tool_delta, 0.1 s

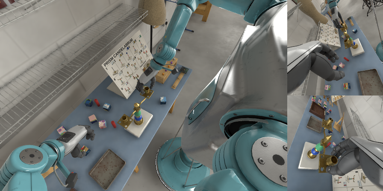R 0 622 462, 0 100 1, -89 0 -46, 36, tips 15 21 125, 24 72 126, 7 72 125. L -215 512 140, 0 100 0, -21 0 -98, 40, tips 15 -19 124, 24 -74 126, 6 -74 125. Base. Camera 875, -2 83 56, 100 3 0

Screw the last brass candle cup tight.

R499500500500501500500t500499499i500500500m500500500 L500500500500500500501t500500500i500500500m499501500 B500500500
